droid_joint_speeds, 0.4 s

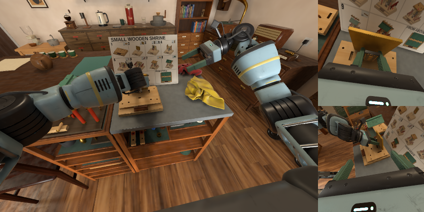R joints 101 34 -30 64 -73 89 -55, 656 -218 1028, 14 88 -45, 99 -16 -1, 110. L joints 119 9 -93 73 -140 69 77, 729 16 884, 76 2 -65, 3 -100 0, 36. Torso joints 331. Base. Head -10 46. Camera 217 -14 1232, 68 -12 -72, -17 -98 0

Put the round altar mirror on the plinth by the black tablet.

[0.00, 0.00, 0.00, 0.01, 0.00, 0.00, 0.00, 0.00, 0.03, 0.01, -0.03, 0.02, 0.03, 0.00, 0.02, 0.54, 0.001, 0.000, 0.000, 0.000, 0.00, 0.00]
